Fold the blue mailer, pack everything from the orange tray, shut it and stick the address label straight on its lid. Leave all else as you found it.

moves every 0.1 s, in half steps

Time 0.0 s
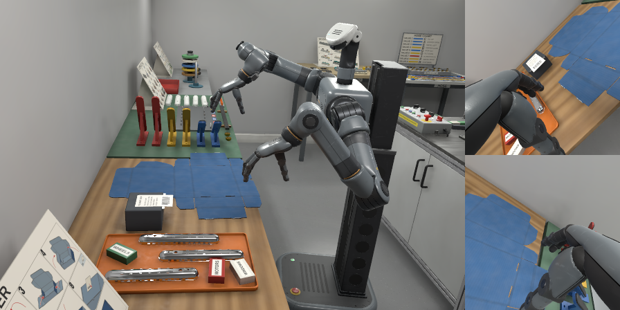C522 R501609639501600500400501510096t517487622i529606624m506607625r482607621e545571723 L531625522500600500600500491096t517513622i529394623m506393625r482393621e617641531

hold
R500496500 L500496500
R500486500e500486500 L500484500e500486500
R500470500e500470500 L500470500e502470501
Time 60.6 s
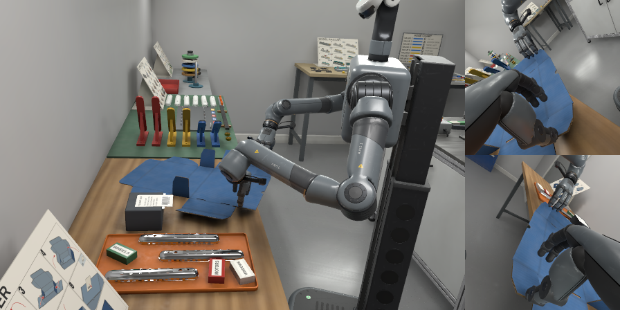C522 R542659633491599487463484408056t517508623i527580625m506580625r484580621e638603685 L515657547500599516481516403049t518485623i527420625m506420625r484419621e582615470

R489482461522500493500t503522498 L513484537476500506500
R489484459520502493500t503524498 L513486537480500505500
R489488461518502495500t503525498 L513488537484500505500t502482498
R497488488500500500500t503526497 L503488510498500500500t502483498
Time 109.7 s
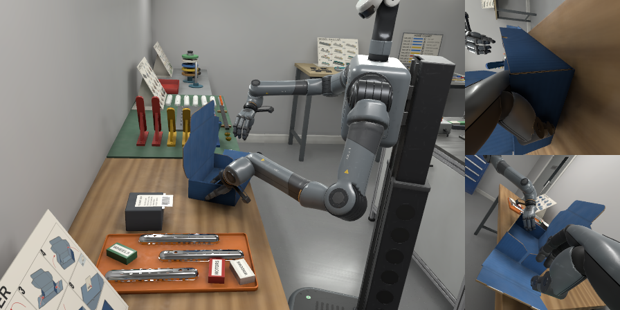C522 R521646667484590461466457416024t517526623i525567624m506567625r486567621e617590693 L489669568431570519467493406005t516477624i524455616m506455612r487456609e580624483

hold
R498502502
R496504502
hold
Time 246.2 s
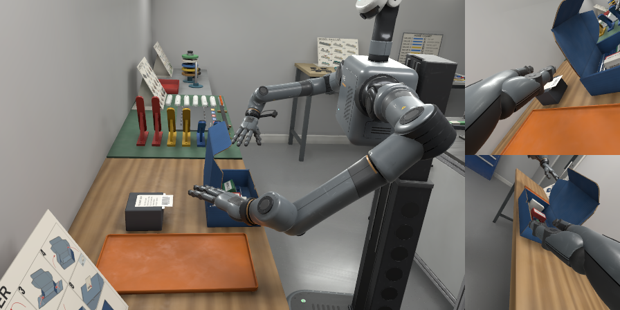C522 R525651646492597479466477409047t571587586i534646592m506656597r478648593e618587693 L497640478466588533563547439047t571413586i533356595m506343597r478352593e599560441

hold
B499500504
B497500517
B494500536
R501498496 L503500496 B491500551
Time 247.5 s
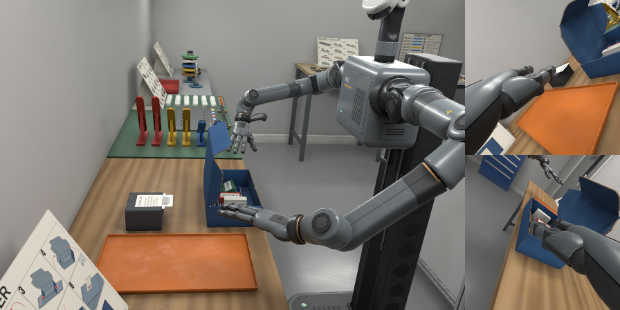C522 R518651627496597478482477404047t571587586i534646592m506656597r478648593e601587689 L519640457461588527573547450047t571413586i533356595m506343597r478352593e626560438

hold
hold
hold
L498498499
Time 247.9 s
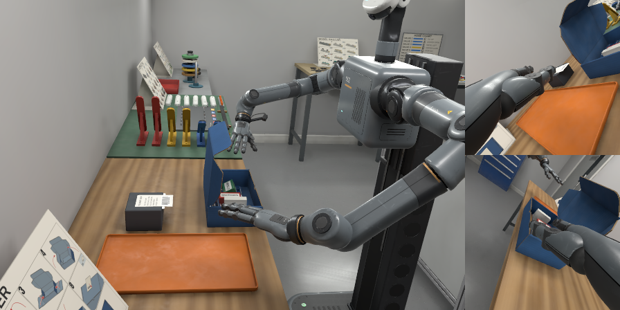C522 R518651627496597478482477404047t571587586i534646592m506656597r478648593e601587689 L519640457461588527573547450047t571413586i533356595m506343597r478352593e626560438

L488494498499496504500
L466488496497492510500
L444480493496486513500
L426472488495480517500e494540500
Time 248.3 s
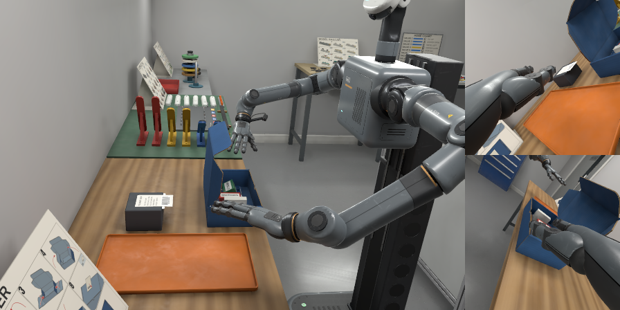C522 R518651627496597478483477404047t571587586i534646592m506656597r478648593e601587689 L512637456454586523573551454047t571413586i533356595m506343597r478352593e625564438

L414464486494474519500e489550503
L408458487495470517500e486562506
L411456490498470512500e480574511
L419460498500474506500e476584516
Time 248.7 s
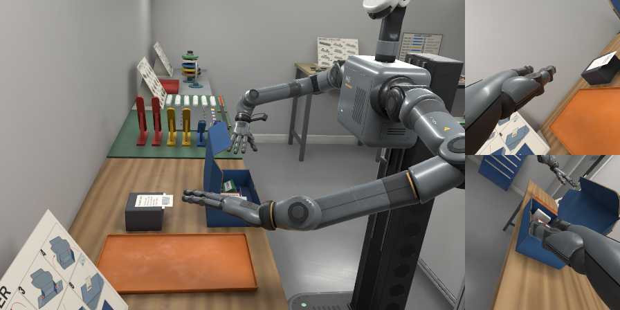C522 R518651627496597478483477404047t571587586i534646592m506656597r478648593e601587689 L495630453442581512574558466047t571413586i533356595m506343597r478352593e622576439

L427460513504480499500e470584522
L440466526504490493500e464582529
L461474532495506490500e465576531
L480486523483516488500e468562530
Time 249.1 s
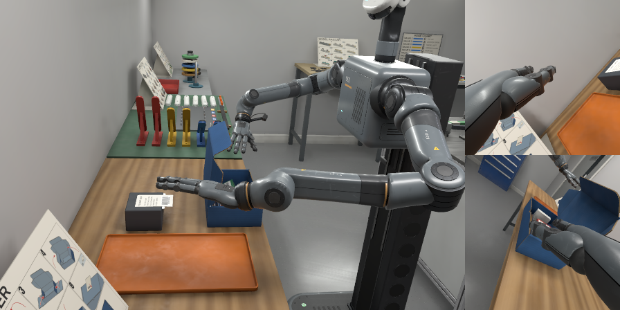C522 R518651627496597478482477404047t571587586i534646592m506656597r478648593e601587689 L480622456444582507579556474047t571413586i533356595m506343597r478352593e615593444

L495500517479524487500e470548529
L504518520484532485500e468540528
L515548532494540479500e466538529
L525562549505544478500e463536531
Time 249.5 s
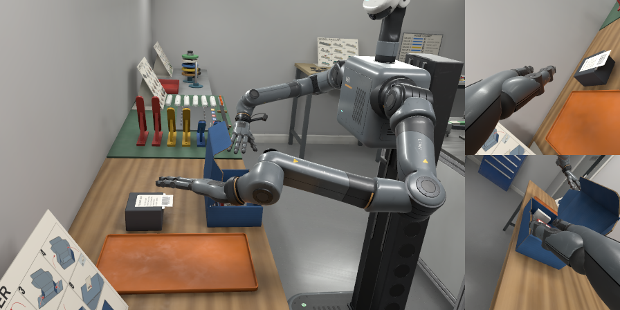C522 R518651627496597478483477404047t571587586i534646592m506656597r478648593e601587689 L480625460453588507577544454047t571413586i533356595m506343597r478352593e608602450

L527556563512548483500e465530531
L528540567514546490500e466524529
L527526563514542496500e472520525
L522514551515536500500e477514520
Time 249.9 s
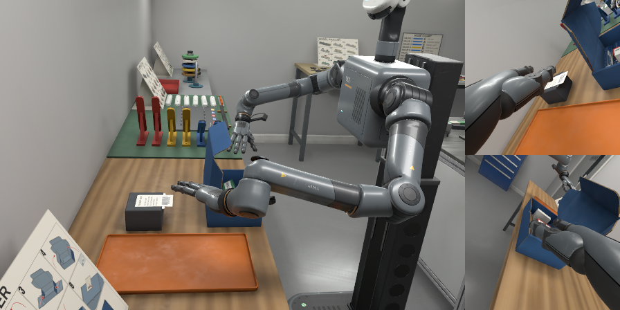C522 R518651627496597478483477404047t571587586i534646592m506656597r478648593e601587689 L487637476470591530559542431047t571413586i533356595m506343597r478352593e601608457

L516506538512526502500e483510516
L508502521506514502500
L504502507502506501500
hold
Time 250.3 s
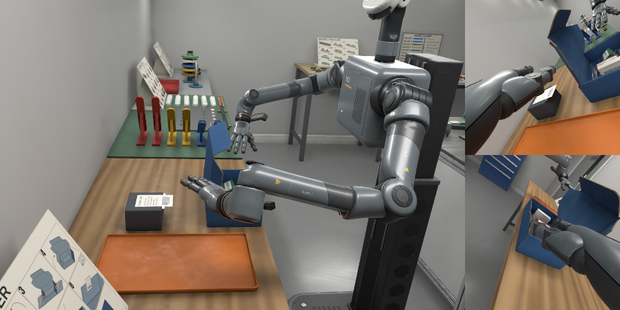C522 R518651627496597478483477404047t571587586i534646592m506656597r478648593e601587689 L490638482473588539549547426047t571413586i533356595m506343597r478352593e599609459

L500500500
L500500500
R498498501
R471490518491506503500
R436480537479516506500
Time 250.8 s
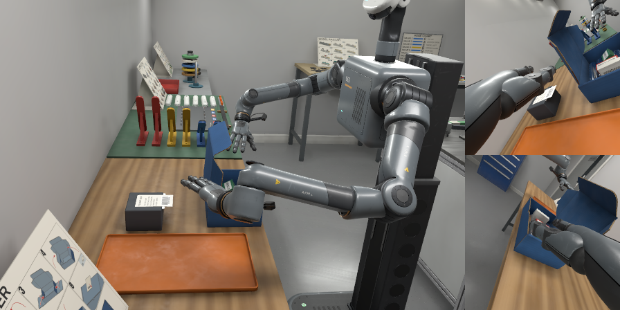C522 R517651627496597477482477404047t571587586i534646592m506656597r478648593e601588689 L490638482473588539549547427047t571413586i533356595m506343597r478352593e599609459

R416474541474520504500
R410472535475518505500
R406470521482514505500
R406468507488512505500e435514474
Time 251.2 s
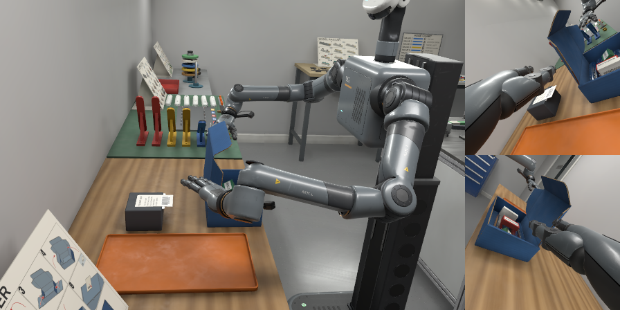C522 R496644635487591460471458414047t571587586i534646592m506656597r478648593e592596683 L490637482473588539549547426047t571413586i533356595m506343597r478352593e599609459

R409466495491510503500e433506473
R419468492493508504500e437504473
R447480494
hold
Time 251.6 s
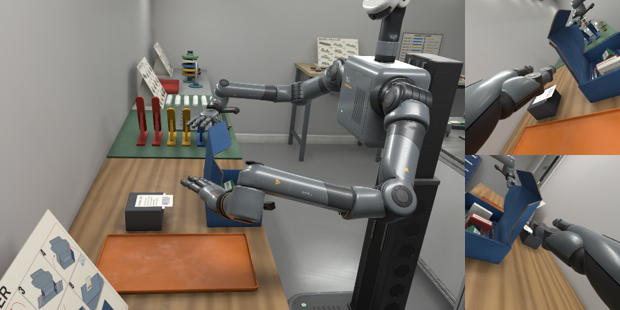C522 R479638634483588456467453418047t571587586i534646592m506656597r478648593e579597678 L490638482474588539549547427047t571413586i533356595m506343597r478352593e599609459

hold
L501498502
hold
hold
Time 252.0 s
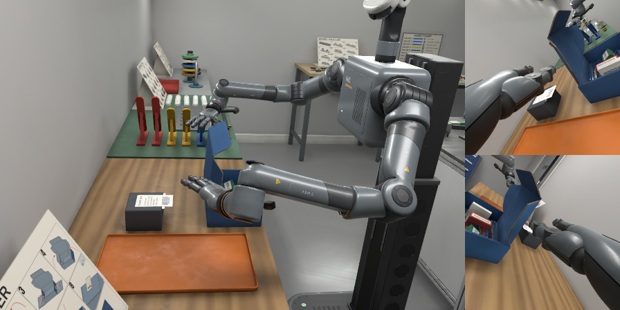C522 R479638634482588456467453418047t571587586i534646592m506656597r478648593e580597678 L490637482473588539549547427047t571413586i533356595m506343597r478352593e599609459

R496500480 L491500524
R493500460 L482500551
R493502454 L478500564
R495504455 L478500564
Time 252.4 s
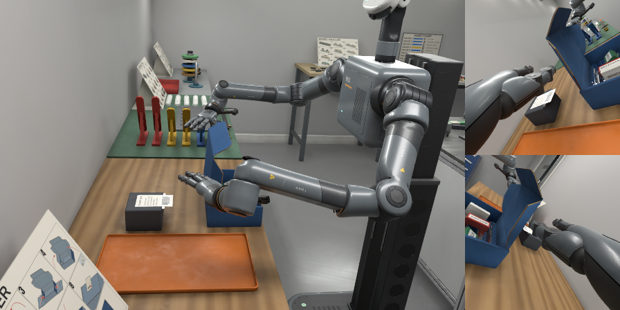C522 R478638627482588456467453418047t571587586i534646592m506656597r478648593e578598677 L487638491474588539549547427047t571413586i533356595m506343597r478352593e596611461

R499500448500496500500 L486500559500502500500
R504498445500492500500 L494500553502506501500
R507500448500488500500 L499500550502512501500
R510502453500484500500 L503502551500518500500
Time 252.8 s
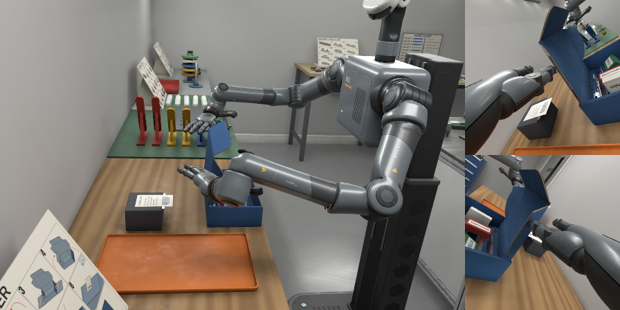C522 R479638616485588455471453417047t571587586i534646592m506656597r478648593e576600674 L485638503476588540546547425047t571413586i533356595m506343597r478352593e593612465

R509502457500482500500 L510502551500520500500
R511502457500482500500e481500488 L515502548500518500500
R519500458t499500500e495500496 L522502544500512500500
R528500463500496500500e513502506 L529502542t501500500
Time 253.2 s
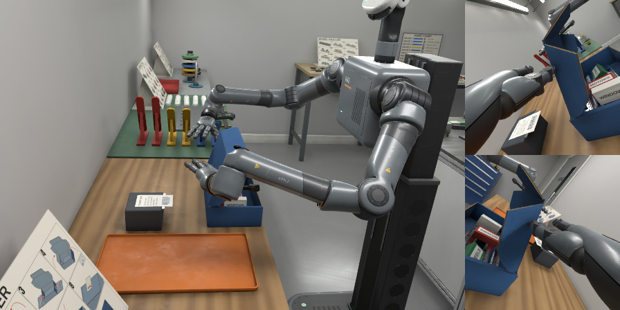C522 R481639607490588454481453414048t572587586i534646592m506656597r478648593e572600671 L487639513481588543536547419046t570413586i533356595m506343597r478352593e590613467

R540508479t499500500 L541508531
R549520490 L548520521
R550532492 L549532517t497497499
R549544492t496503500 L547544516496496501500
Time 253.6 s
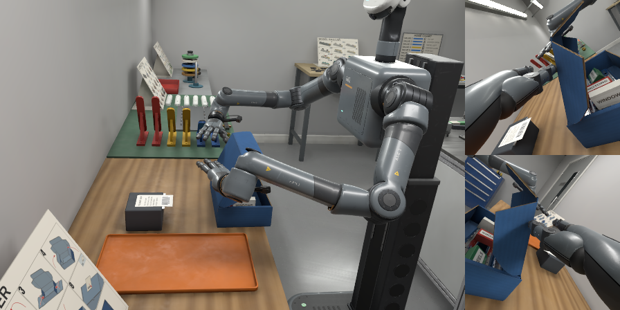C522 R490641606492587451483451415047t571588585i534646592m506656597r478648593e578602674 L496640516482587546534549420046t573412585i533356595m506343597r478352593e598616466

R549558490t498501501 L546558520t498500501
R550572488t501498502 L545572522t499501501
R496500501500500500500t508493504 L496500501500500500500t508508504m500501501
Rt515490507 Lt518514507
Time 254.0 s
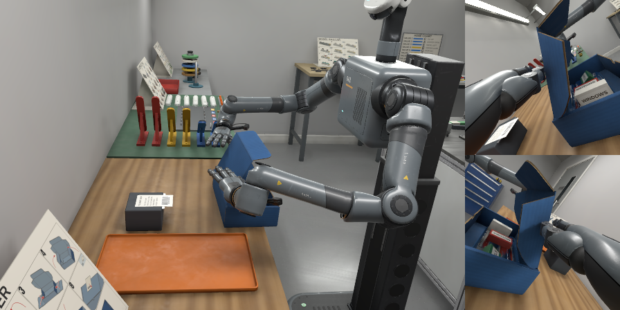C522 R498647607495585447482447417036t554598580i534646592m506656597r478648593e583605674 L504647517484585551534553423036t556402580i533356595m506343597r478352593e603618467

Rt513490505 Lt511510505
Rt508494503 Lt503503501
R506496500t507494502 Lt501500500
Rt505495501
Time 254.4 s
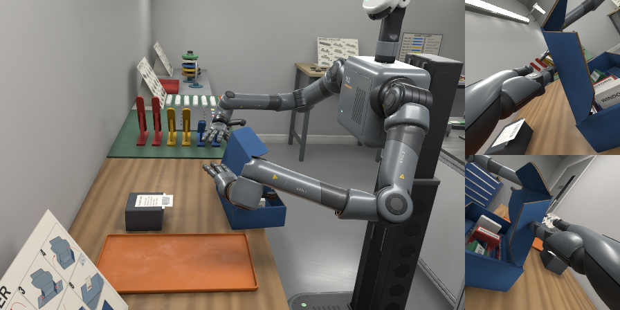C522 R494643607494585448482448416048t571587587i534646592m506656597r478648593e582604675 L500643516483585550534552422047t571414587i533356595m506344598r478353593e602617466

Rt506495501 Lt500499500
Rt504497500
R498500508502500501500t501499500 L502500492498498499500
R491494531505500504500 L510498466496490501500
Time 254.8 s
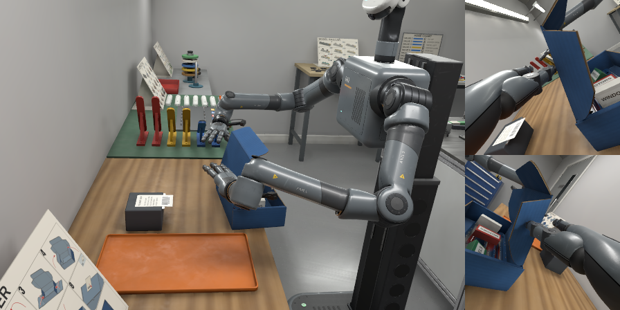C522 R494644608493586449482449416051t575583587i534646592m506656597r478648593e582603675 L500643515482586548535551422046t571413586i533356595m506344598r478353593e602617466

R481490557509500505500t499501499 L517496436494482500500t500501500
R480490580509504505500t498503499e495474515 L522496413491476501500t502502500
R488494595507506504500t497503499e508474521 L526496399491474501500t500501500
R513504594503510505500t497503499e534484525 L533498397494478500500
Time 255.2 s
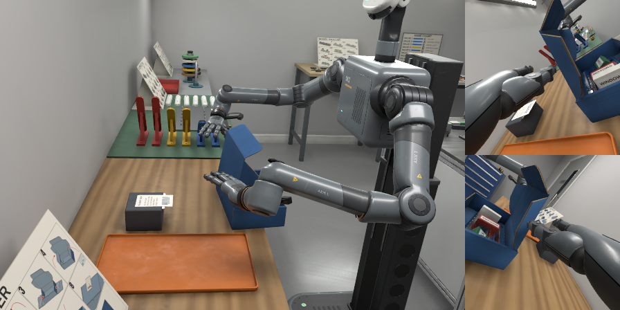C522 R490642621490588454482453414050t574585587i534646592m506656597r478648593e582599678 L504642500475588541545548425047t572413586i534356595m506344598r478353593e614615460

R541514584500510508500 L543500407498482501500
R570522557498508514500 L565508430498488506500
R591530532495506517500 L588516460497490510500
R600534514496504520500e611506513 L601522491498494514500
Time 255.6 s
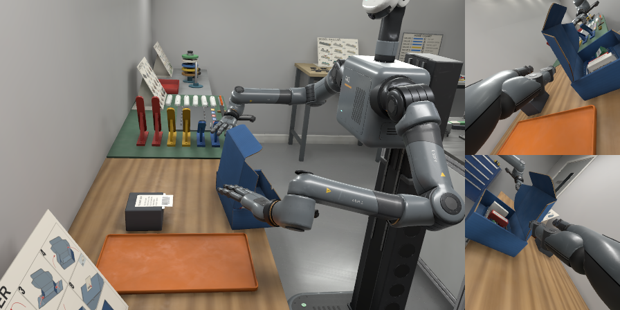C522 R503646637478586454481450416047t571587586i534646592m506656597r478648593e600599683 L518644482467588535553548430047t571413586i534356595m506344598r478353593e632613460

R599538499495504522500e608510502 L605526513497496516500
R586544472492502525500e599524484 L601530526497496516500
R572548449491502529500e588536466 L593534537497496516500
R563548431493504531500e579542455 L575540556496498522500
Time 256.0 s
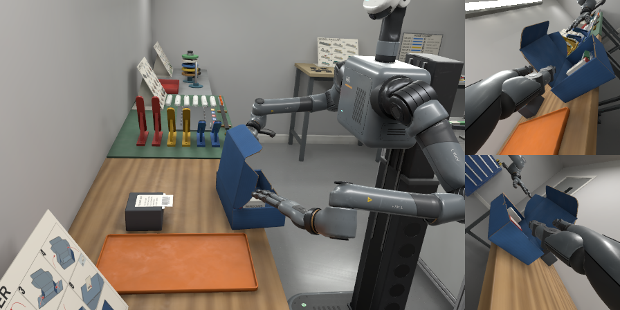C522 R522655631461578451490443418047t571587586i534646592m506656597r478648593e622603680 L539650487455583532548553430047t571413586i534356595m506344598r478353593e656613471

R553546422493504529500e566544449 L554544575495498530500
R533540414495502524500e539542453 L536546588494496534500
R512532412495500517500e514536460 L520544594494496532500
R499522422497500511500 L496540597496498526500
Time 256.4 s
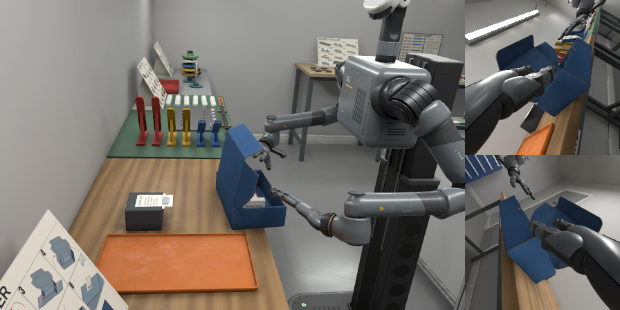C522 R529663613446567449499439421047t571587586i534646592m506656597r478648593e632612670 L548659505436572527537560429047t571413586i534356595m506344598r478353593e669616491

R495514442498500508500 L476534591496498520500
R497508468 L468522576498500514500
R497502489 L470514556500500508500
R487498496 L471506527
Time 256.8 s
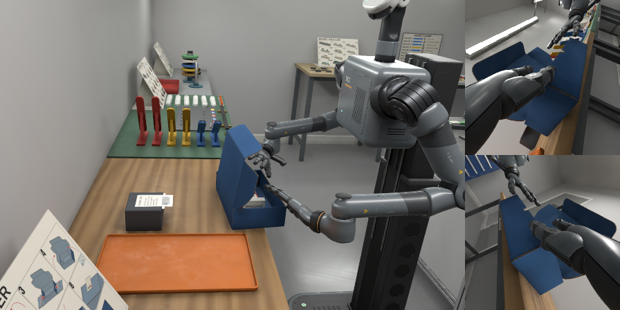C522 R528665605444565448501438422047t571587586i534646592m506656597r478648593e631616667 L542665522428565525530562428047t571413586i534356595m506344598r478353593e665620499

R478498497 L472500504
R476500497 L472500496500504500500
R478500497500504500500 L468500494500504500500
R476500497500506500500 L458500493500504500500t499499500
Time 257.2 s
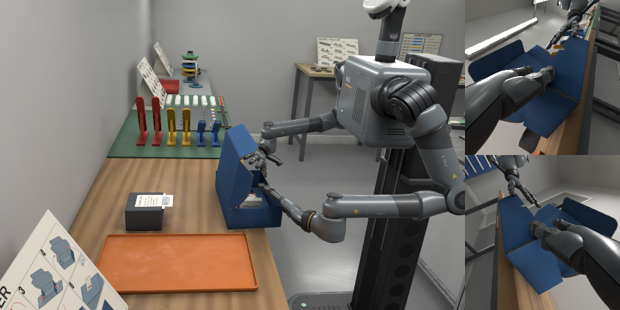C522 R523665604444565449500438422047t571587586i534646592m506656597r478648593e627617667 L536665522428564527529562427047t572414586i534356595m506344598r478353593e660624497

R471500498500506500500 L451500496500506500500
R467500498500508500500 L447500494500506500500
R468500496500508500500 L445500494500506500500t499498500
R470498495500506500500e480504502 L449500495499506498500
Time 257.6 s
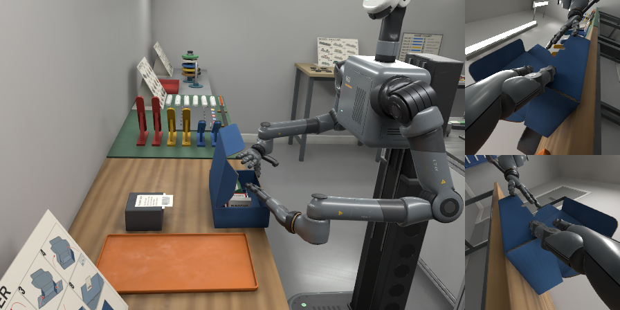C522 R517665604441565451496438422048t572587586i534646592m506656597r478648593e624619665 L525665521430564530525562426047t572413586i534356595m506344598r478353593e648628493

R472500496500506500500t499500500e480502502 L456500495499506498500
R477500499500506500500 L465500498500504500500
R484500499500504500500 L473500498500502500500
Rt499501500 L485500500500502500500
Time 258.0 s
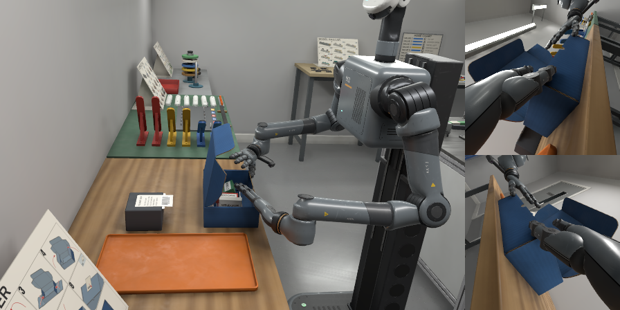C522 R512665603440565453494438422048t571587586i534646592m506656597r478648593e620619665 L517665520431565533523562425046t572413586i534356595m506344598r478353593e639630490

Lt498499500
hold
Rt498501500
R502500501501500496500 L502498492501500498500
